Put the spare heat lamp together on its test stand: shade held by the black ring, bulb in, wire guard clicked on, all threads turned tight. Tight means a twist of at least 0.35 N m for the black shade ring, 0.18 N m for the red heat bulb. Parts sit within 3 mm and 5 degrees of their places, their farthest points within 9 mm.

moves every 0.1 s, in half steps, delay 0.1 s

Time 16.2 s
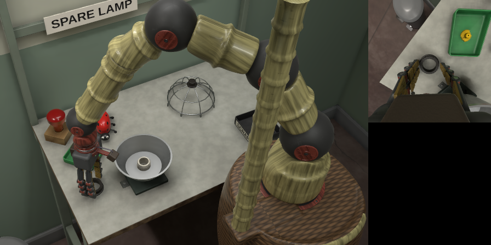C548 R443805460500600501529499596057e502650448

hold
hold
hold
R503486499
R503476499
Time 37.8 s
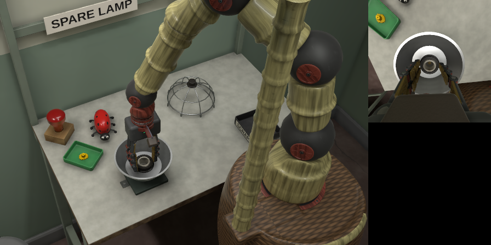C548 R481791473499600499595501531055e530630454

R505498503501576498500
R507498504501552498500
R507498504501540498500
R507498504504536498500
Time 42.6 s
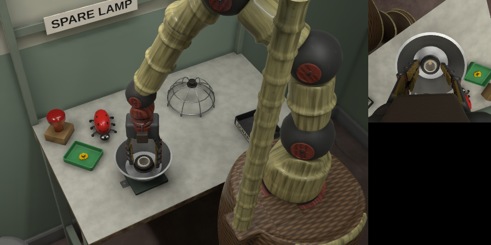C548 R481791473500600500402500478065e529631454

R503496499500396500500
R503496499500418500500
R503496499500452500500
R508498498500510500500
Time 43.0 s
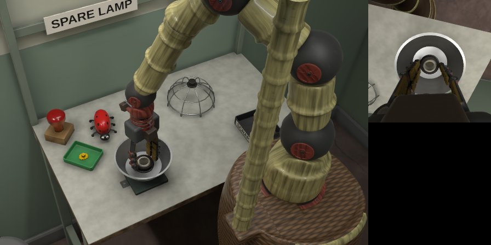C548 R481791473500600500432500427055e529630454

R510498499500562500500
R508498498500594500500
R508498498501608498496
R508498498498612499500
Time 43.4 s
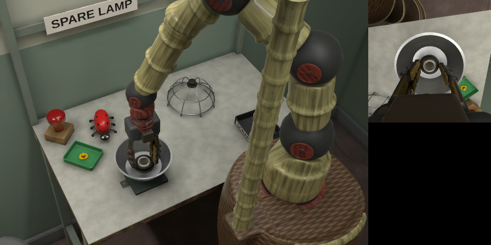C548 R481791473499600501402499478055e530630454

R508498498498614499500
R507498500501614498500
R505498499501614498500
R505498499500614500500
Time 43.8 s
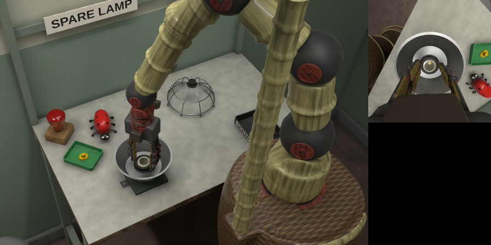C548 R481791473500600501418499557055e530631454

R505498499500612500500
R505498499500612500500
R505498499500614500500
R504498500500614500500
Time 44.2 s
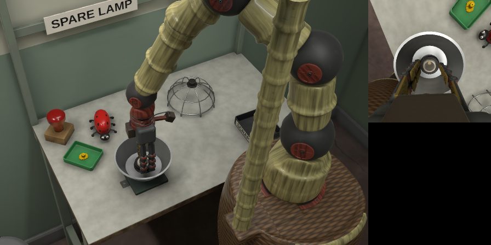C548 R481791473500600500487500599055e530631454

R504498500500612500500
R504498500500612500500
R504498500500608500500
R503498502500582500500
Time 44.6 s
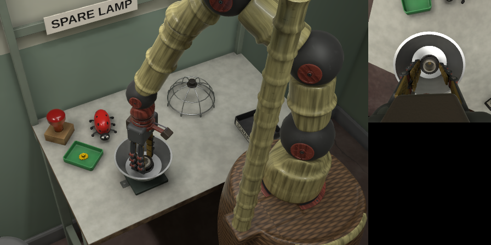C548 R481791473500600500563500577055e530631454

R503498502500554500500
R503498502500542500500
R505498503500538500500
R505498503503538499500
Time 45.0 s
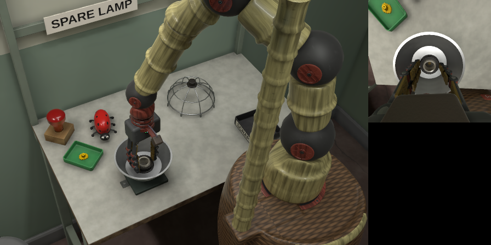C548 R481791473500600499586501551055e530631455

R505498503503544499500
R505498503503568499500
R505498503501596498500
R505498503501610498500
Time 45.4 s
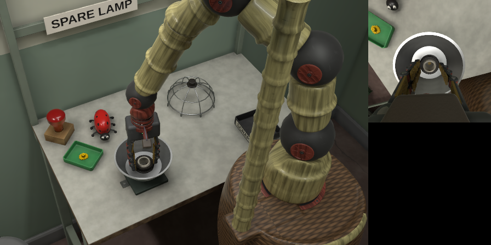C548 R481791473499600500599501514055e530631454

R505498503501612498500
R506498501503612499500
R508498502503608499500
R508498502501582498500
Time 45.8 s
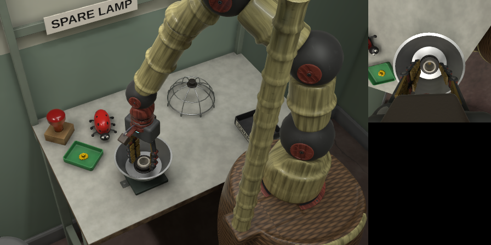C548 R481791473499600500572500430055e530631455

R503496499500500500500
hold
hold
hold
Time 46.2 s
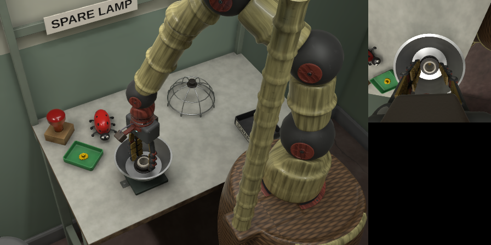C548 R481791473500600500572500430055e530631455

hold
R504496498500502500500
R504496498500514500500
R502496497500528500500
R502496497500534500500
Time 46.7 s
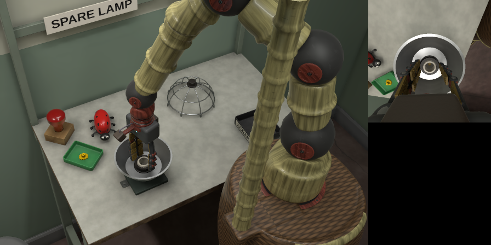C548 R481791473500600500564500424055e530631454

R503496499500534500500
R504496500500532500500
R504496500500528500500
R503496499500518500500
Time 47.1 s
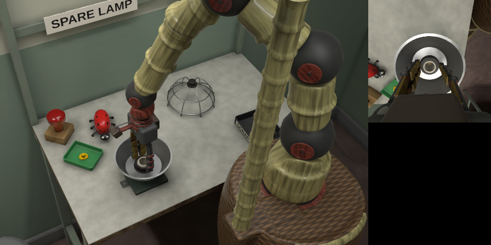C548 R481791473500600500549500413055e529631454

hold
hold
R503498499500504500513
hold
hold
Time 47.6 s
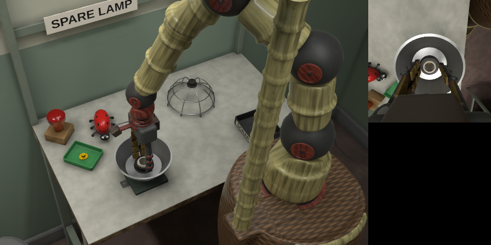C548 R481791473500600500545500411055e529631454

hold
hold
hold
hold
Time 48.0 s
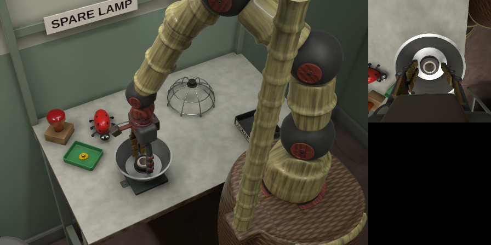C548 R481791473500600500544500410068e529631454

hold
R501486498
R501472498499498502512
R497450501501492503500
R491434507500486500500
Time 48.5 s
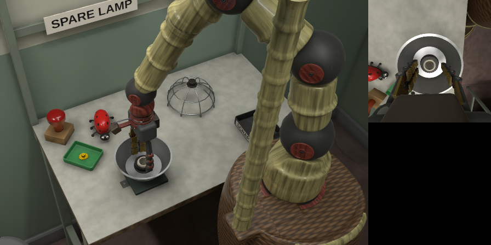C548 R481786473499600500546500411068e533628453

R467426520501478498500
R443430533500472500500
R422444544500468500500
R416460547500464500500
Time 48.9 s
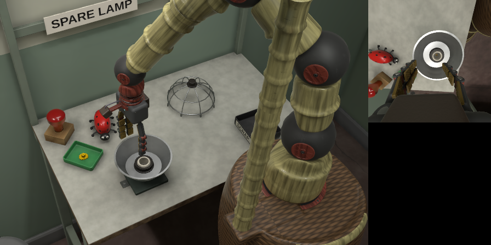C548 R469772480499600500563500422080e534625453

R412472550500464500500
R412478550500464500500
R415484549500464500500
R415488549502464501500
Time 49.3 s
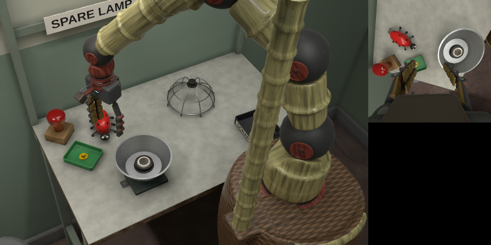C548 R450768491501600499582499443080e524631459

R412490550501464503500
R412490550501464503500
R412490550501464503500
R411490551502464501500
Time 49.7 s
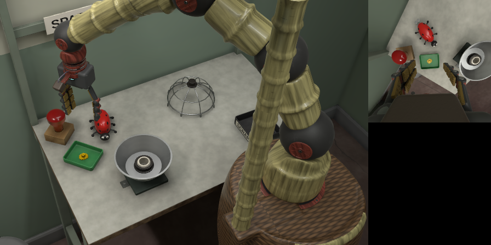C548 R430766502500600499594499467080e511641466

R412494550502468501500
R418502546501470503500
R439516536501476503500
R461524523502484504500
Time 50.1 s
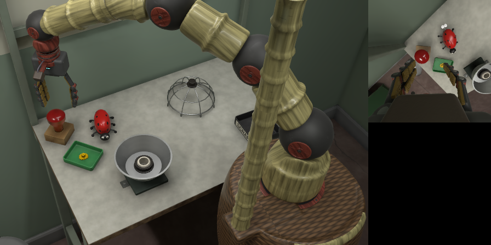C548 R412768512501600499599499489080e500656472

R482524510502490504500
R497514501
R504506498
hold
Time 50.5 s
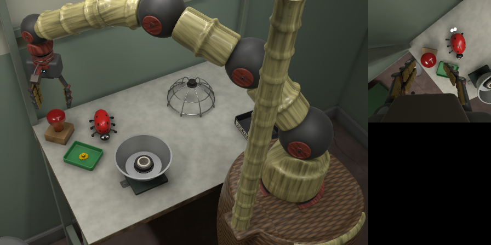C548 R409772513500600500600500494080e498659473

R503496499500500500500
hold
hold
hold
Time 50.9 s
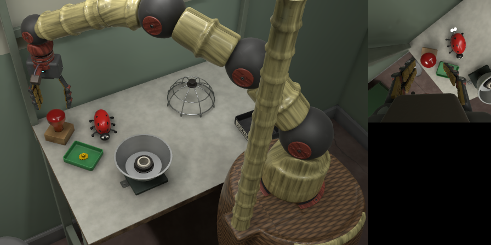C548 R409772513500600500600500494080e497660473

R502506501
R499518502
R497536501
R497546501
R501548498
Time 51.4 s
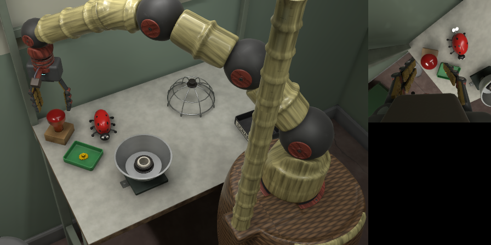C548 R408778514500600500600500494080e495665474

R503536499501500503486
R504522498
R505512499500500500500
R503504499
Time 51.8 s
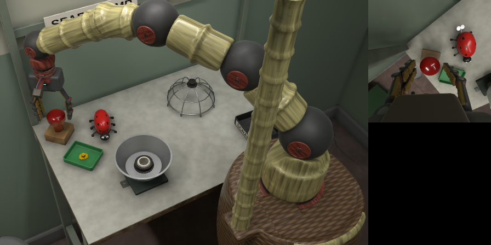C548 R408786514500600500600500494080e494668474

R503500499
hold
R504496498500500500487
hold
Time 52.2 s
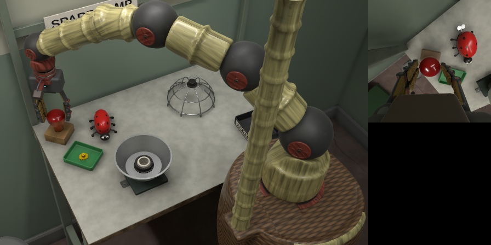C548 R408787514500600500600500494065e493668474

hold
hold
hold
hold
R503486499
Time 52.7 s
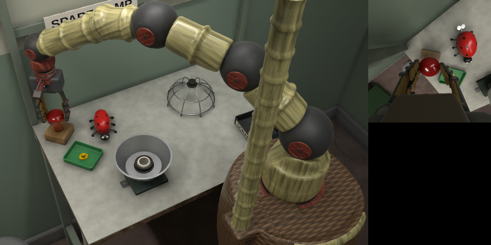C548 R408787514500600500600500494058e493669474

R503472499
R503454499501498503500
R509442496500494500500
R531434484500482500500
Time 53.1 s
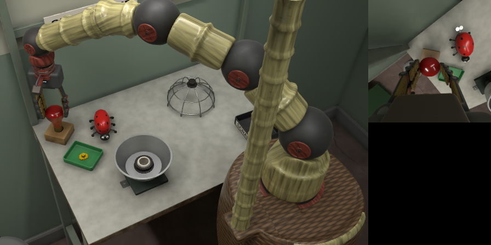C548 R409779514500600500600500496058e496663473

R553436471500472500500
R570444461500468500500
R580456457498464499500
R582466456498464499500
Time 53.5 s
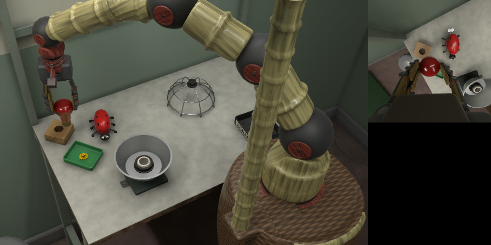C548 R422768506499600500598501519058e507647468

R580472457499464497500
R577474458499464497500
R575474457498462499500
R574472458500462500500
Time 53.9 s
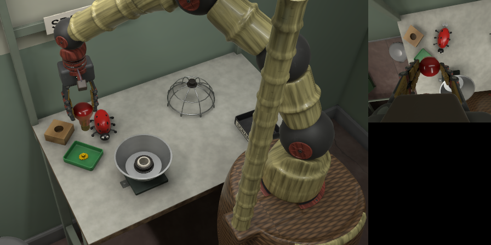C548 R438763497499600500589501545058e519634462

R576472459501464498500
R576472459499464497500
R576474459499464497500
R577476458498464499500
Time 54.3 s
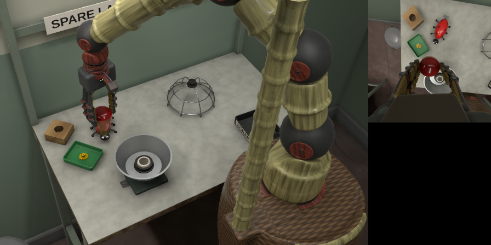C548 R454758488499600501573500568058e532624455

R578478456498464499500
R581484455499464497500
R583494455499464497500
R580516457498464499500
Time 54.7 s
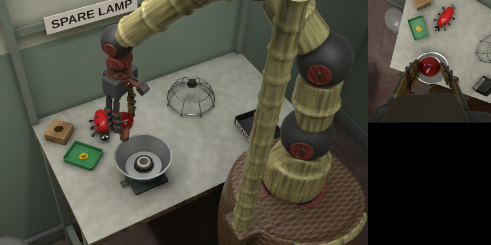C548 R471755479499600501552500585058e546618449

R570534461498468499500
R546546474499474497500
R521546489501482498500
R507534497500492500500
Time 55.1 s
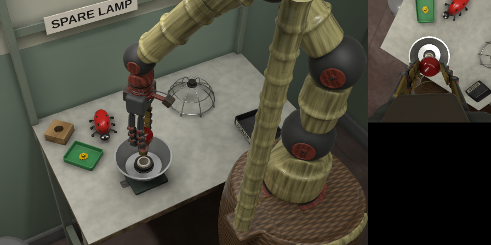C548 R481765473500600501534500594058e547618447

R504520500
R505506499
R504498498500500500500
hold
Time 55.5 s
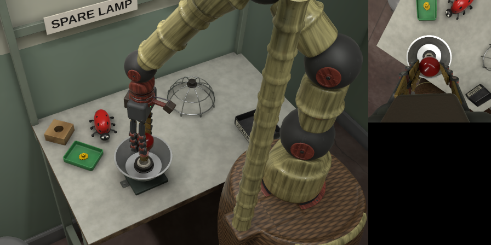C548 R482768473500600500533500594058e546619448

hold
hold
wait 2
R503500499
R503506499
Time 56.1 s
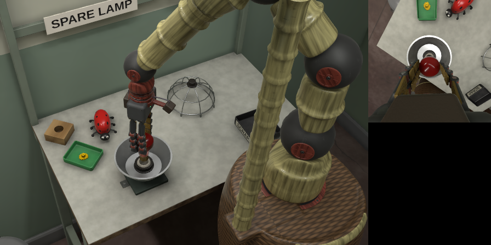C548 R481768473500600500533500594058e545619448

R503508499
R503506499
R503506499
R503508499
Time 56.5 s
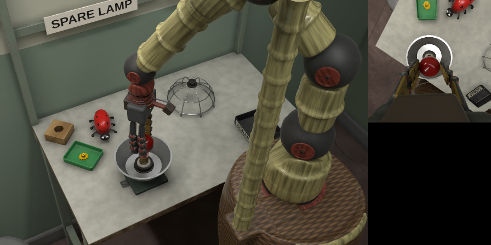C548 R481770473500600500533500594058e544620449

R503508499
R503506499
R503506499
R503506499
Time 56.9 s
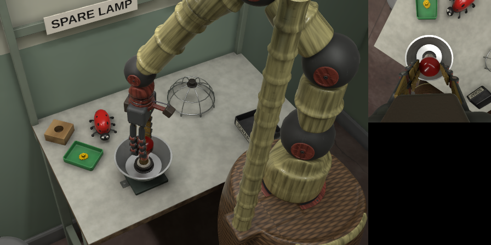C548 R481772473500600500533500594058e542622449

R503506499
R503508499
R504508498
R503496499
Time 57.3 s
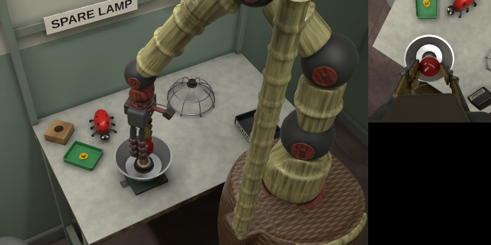C548 R481774473500600500533500594058e541622450

hold
hold
hold
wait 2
R504496500500516500500
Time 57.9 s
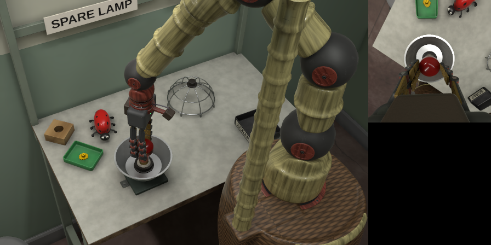C548 R481774473500600500533500594058e541622450

R504496500500536500500
R504496500500562500500
R504496500500586500500
R504496500502596501500
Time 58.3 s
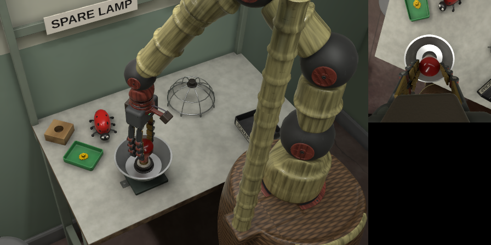C548 R481774473500600500563500578058e541622450

R503496502502598501500
R503496502500600500500
R503496502500600500500
R503496502501598498500
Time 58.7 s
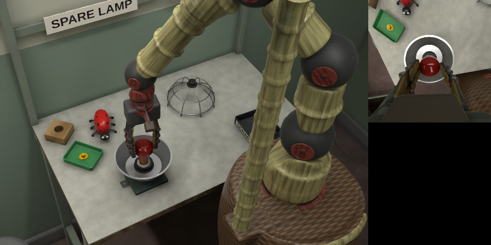C548 R481774473500600500599500515058e541622450

R503496502503598499500
R506496501503598499500
R506496501501598498500
R506496501500598500500
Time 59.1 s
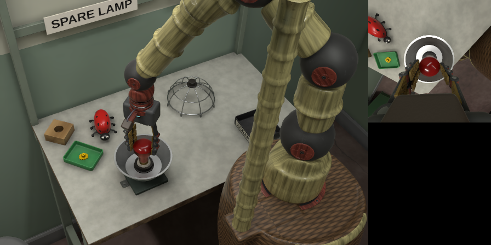C548 R481775473500600500584500446058e541622450

R506496501501598498500
R506496501501598498500
R506498501501594498511
R506496501501574498500
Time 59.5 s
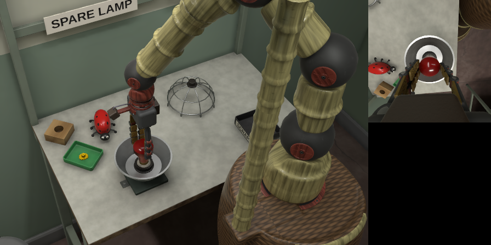C548 R481775473499600500535500406058e541622450

R507496500501550498500
R507496500501526498500
R504496500
hold
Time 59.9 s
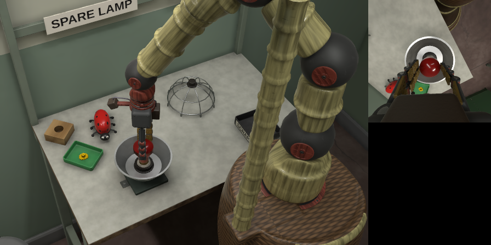C548 R482774473499600500495500400069e541622450

hold
hold
hold
hold
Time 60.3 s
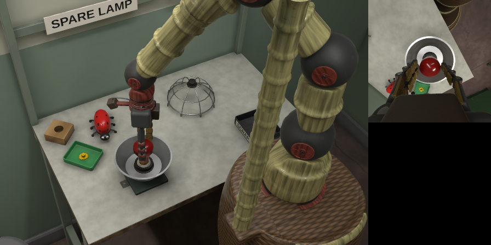C548 R481775473500600500495500400069e541622450

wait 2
R503498499500484500500
R503498499500462500500
R503496499500430500500
R503496499500404500500
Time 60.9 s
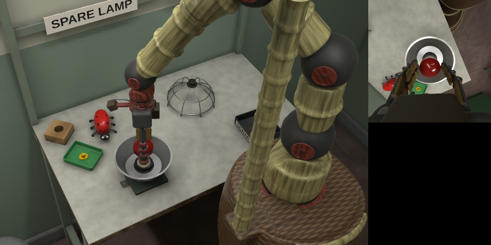C548 R481775473500600500515500401069e541623450

R504496498499394502500
R504498498499392502500
R503496499500390500500
R503496499500390500500
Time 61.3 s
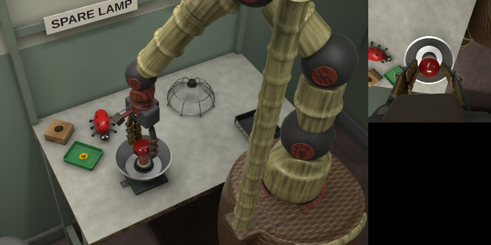C548 R482775473499600500581500442069e541622450

R501496498500392500500
R503498499500392500500
R503496499500392500500
R503496499500392500500
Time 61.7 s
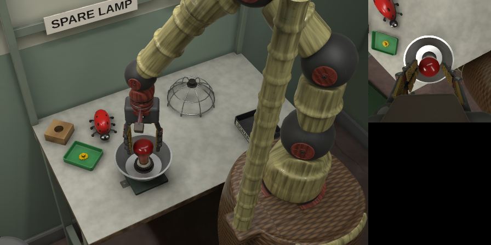C548 R481775473500600500598500519069e541622450

R503496499500390500500
R503498499498390499500
R502498501498392499500
R502496501499392502500
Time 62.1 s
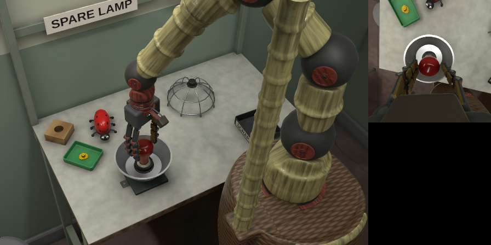C548 R481775473500600500553500585069e541623450

R503496499499392502500
R504496498500392500500
R503498499500390500500
R503498499500390500500
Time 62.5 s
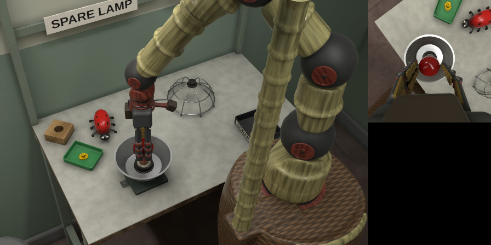C548 R481775473500600500474500597069e541623450

R503496499500392500500
R503496499499392502500
R503496499499392502500
R504498498500392500500
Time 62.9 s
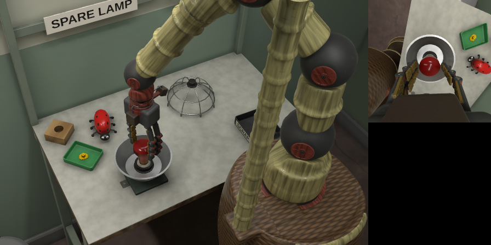C548 R481775473500600500417500556069e541622450

R502496497500390500500
R501496498499390502486
R503496499499392502500
R504498500500396500500
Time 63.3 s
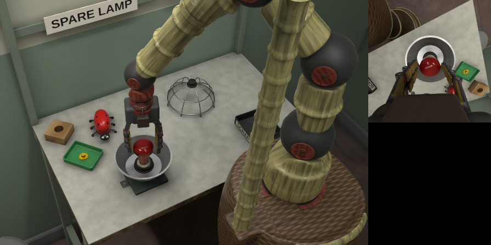C548 R481775473500600500405500468069e541622450

R503498499500418500500
R501496498500452500500
R503496499500510500500
R504496500500562500500
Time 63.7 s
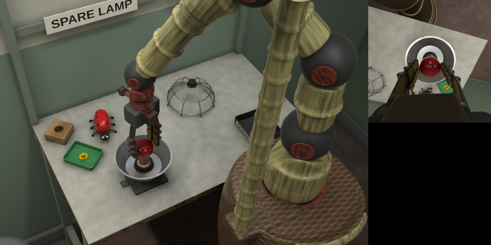C548 R481775473500600500431500427059e541623450

R504498500502594501500
R504498500502608501500
R504498500500612500500
R504498500500612500500
